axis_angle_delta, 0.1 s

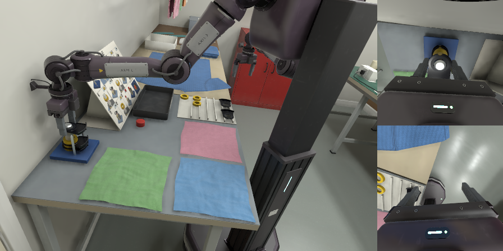R 495 -213 148, 0 0 -100, 0 -100 0, 110. L 225 724 109, 0 1 -100, 89 -46 -1, 57. Base. Camera -538 678 606, 73 -41 -55, -42 -90 12

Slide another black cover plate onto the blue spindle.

right position: 0.0 0.0 0.0; rotation: 0.74 -0.67 0.05 0.1
left position: 0.0 0.0 -1.9; rotation: -0.94 -0.33 0.05 0.6; gripper: 4.7
base: 0.0 0.0 0.0
